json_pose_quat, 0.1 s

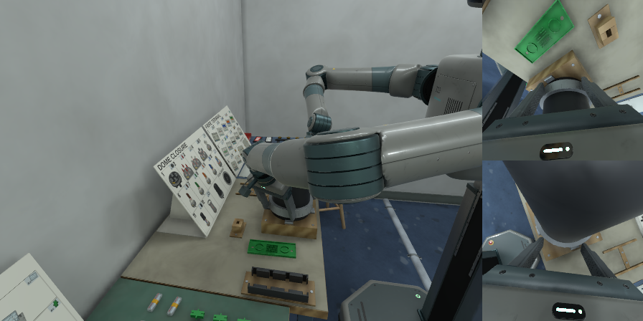R 500 -57 86, 21 34 -92, 88 -47 2, 97. L 571 74 85, -21 -35 -91, 88 -48 -2, 97. Base. Camera 522 797 601, 21 -89 -41, -98 -21 -4
{"right": {"position": [0.500, -0.057, 0.086], "rotation": [0.096, -0.839, -0.504, -0.181], "gripper": 0.097}, "left": {"position": [0.571, 0.074, 0.085], "rotation": [0.099, 0.839, 0.502, -0.183], "gripper": 0.097}, "base": [0.000, 0.000, 0.000]}

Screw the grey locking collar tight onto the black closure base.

{"right": {"position": [0.482, -0.034, 0.084], "rotation": [0.078, -0.914, -0.343, -0.203], "gripper": 0.094}, "left": {"position": [0.587, 0.051, 0.084], "rotation": [0.075, 0.915, 0.338, -0.206], "gripper": 0.094}}
